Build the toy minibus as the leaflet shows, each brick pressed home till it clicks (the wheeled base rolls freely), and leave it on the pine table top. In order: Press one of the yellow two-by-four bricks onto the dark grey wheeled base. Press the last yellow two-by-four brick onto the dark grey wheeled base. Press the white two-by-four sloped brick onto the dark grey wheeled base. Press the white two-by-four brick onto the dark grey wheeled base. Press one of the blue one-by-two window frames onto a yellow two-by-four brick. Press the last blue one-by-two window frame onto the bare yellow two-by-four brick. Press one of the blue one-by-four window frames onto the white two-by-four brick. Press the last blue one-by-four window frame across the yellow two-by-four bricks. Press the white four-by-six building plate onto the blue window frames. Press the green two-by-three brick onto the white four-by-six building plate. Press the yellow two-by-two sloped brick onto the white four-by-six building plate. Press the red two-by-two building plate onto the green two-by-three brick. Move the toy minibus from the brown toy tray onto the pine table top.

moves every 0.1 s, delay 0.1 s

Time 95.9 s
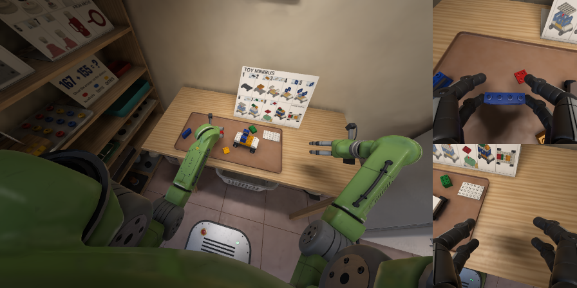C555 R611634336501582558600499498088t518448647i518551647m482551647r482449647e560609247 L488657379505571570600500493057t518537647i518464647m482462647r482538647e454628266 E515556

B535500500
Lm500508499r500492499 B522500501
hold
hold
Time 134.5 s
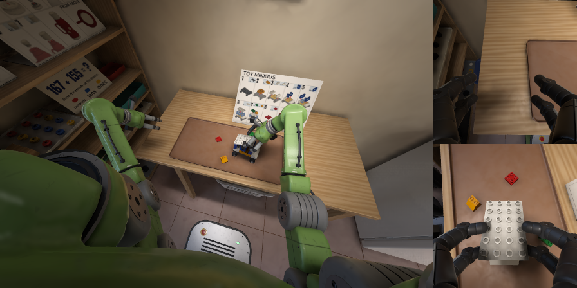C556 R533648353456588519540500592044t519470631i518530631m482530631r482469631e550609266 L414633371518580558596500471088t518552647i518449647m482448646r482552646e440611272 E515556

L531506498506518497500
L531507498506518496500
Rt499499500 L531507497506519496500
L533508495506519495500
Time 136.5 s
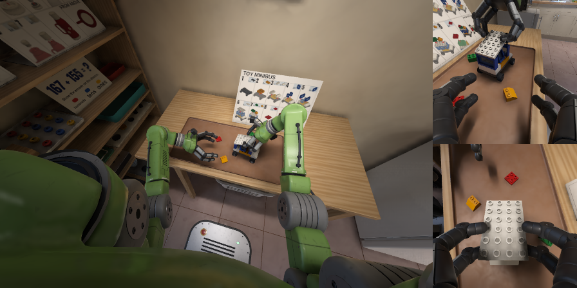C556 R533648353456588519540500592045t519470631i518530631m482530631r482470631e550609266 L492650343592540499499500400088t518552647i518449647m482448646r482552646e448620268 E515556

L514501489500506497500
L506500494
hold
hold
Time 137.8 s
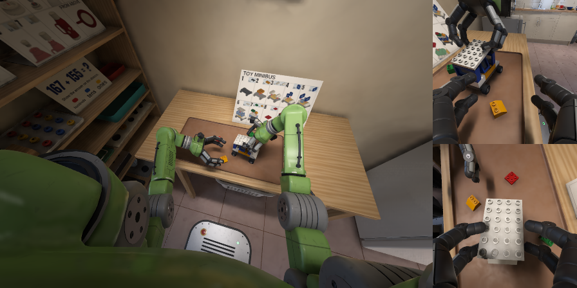C556 R533648353456588519540500592053t518467634i518536635m482536635r482462637e550609266 L499651338593536488488500401088t518552647i518449647m482448646r482552646e448621269 E515556

R500502499t500493503i500501502m500501502r500500502
R500501499t500495504i500503505m500503505r500499504
Rt500501502r500501502
Rt500502502r500501501
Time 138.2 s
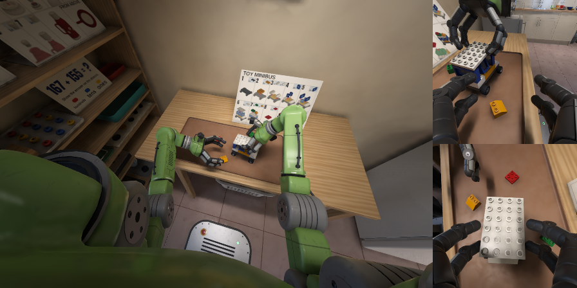C556 R533649353456588519540500592064t518458640i518539639m482539639r482459641e550609266 L499651338593536488488500401088t518552647i518449647m482448646r482552646e448621269 E515556

Rt500501502i500501503m500501503r500500501
Ri500502502m500502502
Rt500499502i500501502m500501502
hold
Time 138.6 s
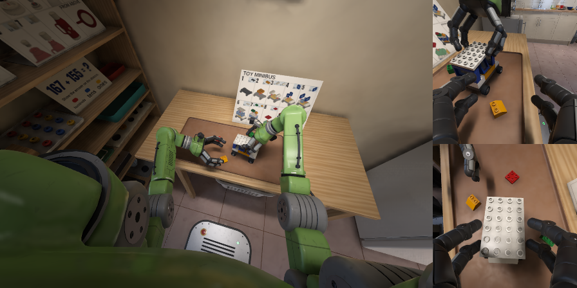C556 R533649353456588519540500592067t518459643i518542643m482542643r482458643e550609266 L499651338593536488488500401088t518552647i518449647m482448646r482552646e448621269 E515556

hold
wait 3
R499500498500504500500t500496502i500504502m500504502r500496503
R498499497500507500500
R494499499499506497500i500503502m500503502
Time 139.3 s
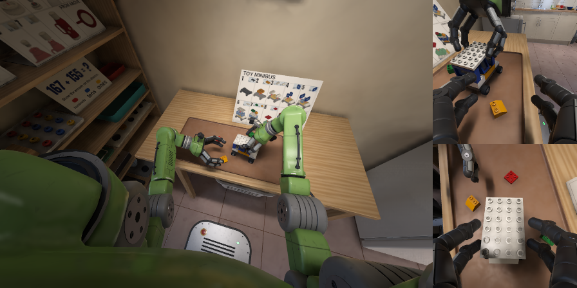C556 R533649352457588521543500590072t518456645i518544645m482544645r482456645e550609265 L499651338593536488488500401088t518552647i518449647m482448646r482552646e448621268 E515556

R490497504497503495500
R486497507496500493500
R484497508496500492500t500502500i500499500m500499500r500501500
R486497506497500493500i500498500m500498500r500502500
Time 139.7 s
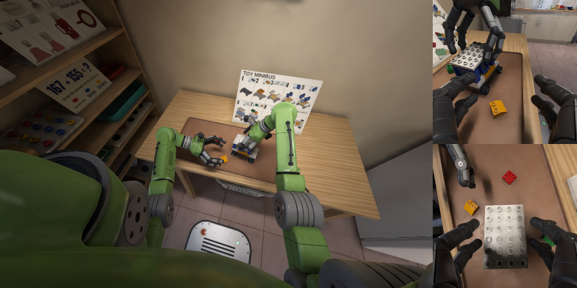C556 R529649355464592518546500589076t518454646i518546646m482546647r482454646e547608267 L499651338593536489488500401088t518552647i518449647m482448646r482552646e448621269 E515556

R491497503498500495500
R496498500499500497500
hold
hold
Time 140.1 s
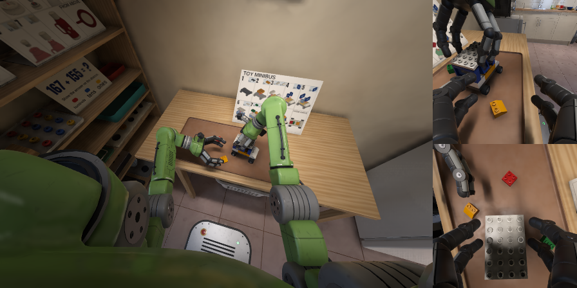C556 R525648356471594515547500588072t518456646i518544646m482545647r482455646e545605271 L499651338593536488488500401088t518552647i518449647m482448646r482552646e449621268 E515556

Rt500503496i500497496m500497497r500503496
Rt500505493i500494493m500495494r500506493
Rt500505493i500495493m500495493r500505493
Rt500505494i500496493m500496493r500504493
R500499499t500504500i500497501m500497501r500503501
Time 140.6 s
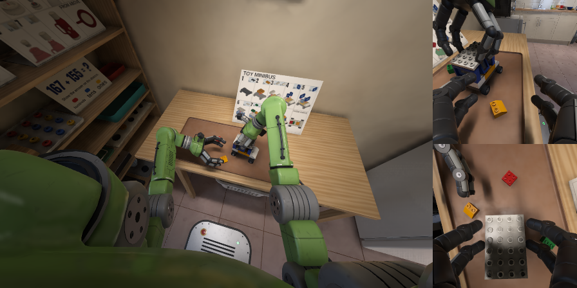C556 R526648356471594516547500588061t518461640i518538640m482539641r482461640e545605271 L499651338593536488488500401088t518552647i518449647m482448646r482552646e448621268 E515556

Rt500509502i500486500m500485500r500515500
Rt500516500i500475496m500472496r500527496
Rt500518496i500472491m500467490r500532490
Ri500482493m500468490r500531490
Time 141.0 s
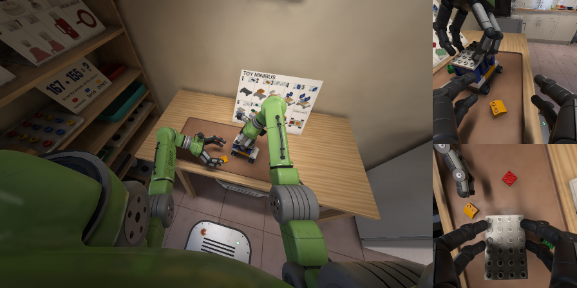C556 R525648356471594516547500588037t518472639i518525638m482537641r482463641e545605271 L499651338593536488488500401088t518552647i518449647m482448646r482552646e448621269 E515556

Rt500483503i500521501m500499494r500500495
Rt500481500m500499493r500500494
Rm500498493r500501494
Rm500497495r500502496
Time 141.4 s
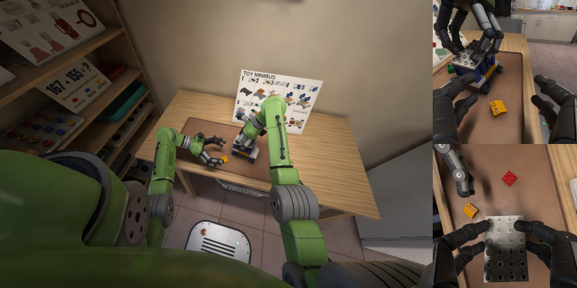C556 R525648356471594516547500588043t518468639i518527636m482538637r482462637e545605271 L499651338593536488488500401088t518552647i518449647m482448646r482552646e448621268 E515556

Rr500503498
Rm500496499r500504499
hold
Rr500505500
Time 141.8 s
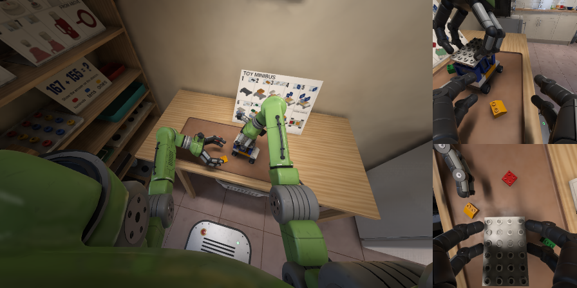C556 R525648356471594516547500588056t518464636i518536636m482538633r482462634e545605271 L499651338593536488488500401088t518552647i518449647m482448646r482552646e448621269 E515556

Rm500495501
Rr500506500
Rm500494501
Rr500506501
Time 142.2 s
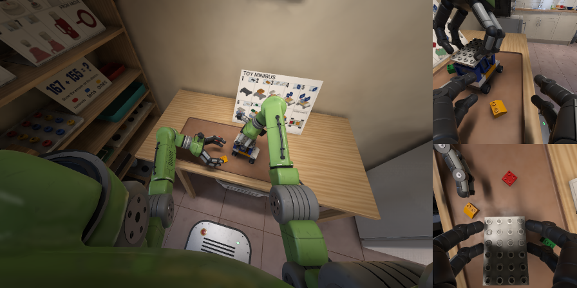C556 R525648356471594516547500588056t518464636i518536636m482538635r482462635e545605271 L499651338593536488488500401088t518552647i518449647m482448646r482552646e448621269 E515556

hold
Rm500493500r500507500
hold
hold
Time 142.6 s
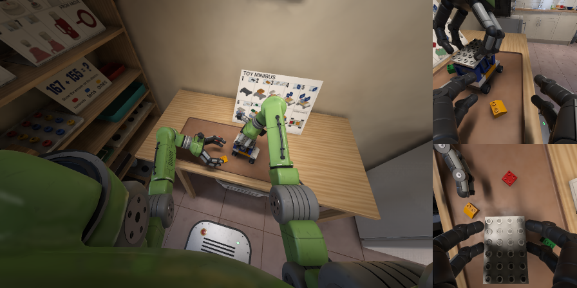C556 R525648356471594516547500588056t518464636i518536636m482538636r482462636e545605271 L499651338593536488488500401088t518552647i518449647m482448646r482552646e448621269 E515556

R500497499m500492499r500508499
R500493499 L501498499t500496500i500502500m500503500r500497500
R500489499 L505493501500501503500t500490500i500508500m500509500r500491500
R503487498500500501500 L511487504501503505500t500487500i500512500m500513500r500487500
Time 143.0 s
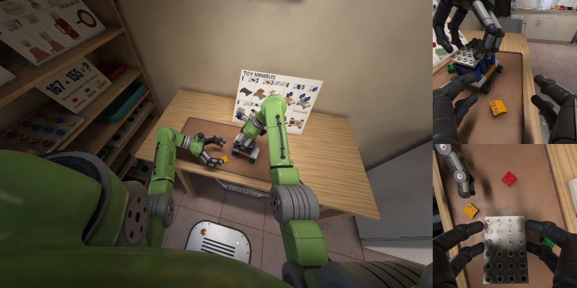C556 R525647356471594516547500588056t518464636i518536636m482538636r482462636e545605271 L499651338593536488488500401087t518551647i518449647m482448646r482551646e448621268 E515556

R515489491502500505500m500491498r500509499 L519479508502506509500t500491500i500512500m500513500r500487500
R529493485504500509500 L526475511502508513500i500512500m500511500r500489500
R533497482505500510500 L531476512503508515500t500497500i500505500m500505500r500495500
R531498484505500509500m500490498r500509498 L533482512504509515500t500496500i500505500m500504500r500496500
